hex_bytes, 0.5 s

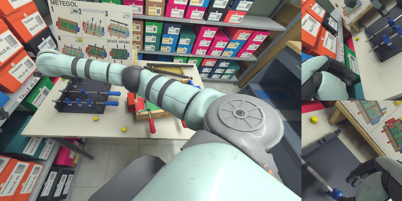R -327 452 403, 1 99 -15, 1 15 99, 28, tips 13 20 104, 18 59 105, 4 62 105. L -459 379 160, 0 100 0, 33 0 -94, 36, tips 13 -15 104, 18 -64 106, 3 -64 106. Base. Head -40 49. Camera 551, 6 80 59, 100 -8 0

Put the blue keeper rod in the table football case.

7FC8439CA80181D7FCC8C7FC7F48108007EE8098007BD8038008008008008008008CB800800800800800800800800800800800800800800
